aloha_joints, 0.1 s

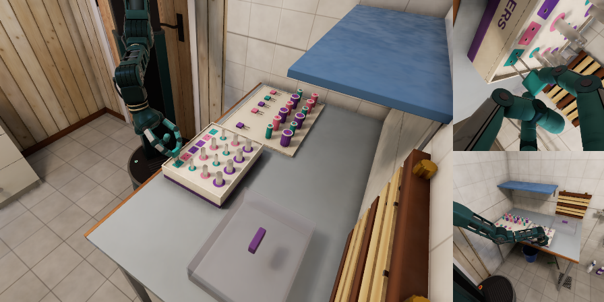R joints 23 33 58 7 -78 -52, 658 -135 939, 74 32 -59, 49 34 80, 33, tips 0 29 106, 20 11 153, -20 11 153. Torso joints 794. Base. Camera 1219 -283 1468, -62 39 -68, 50 87 4
[0.399, 0.579, 1.009, 0.128, -1.362, -0.904, 0.22, 0.000, 0.029, 0.106, 0.020, 0.011, 0.153, -0.020, 0.011, 0.153, 0.794, 0.000, 0.000, 0.000]

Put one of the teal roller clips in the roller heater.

[0.400, 0.580, 1.003, 0.138, -1.352, -0.905, 0.13, 0.000, 0.029, 0.106, 0.006, 0.004, 0.146, -0.006, 0.004, 0.146, 0.794, 0.000, 0.000, 0.000]
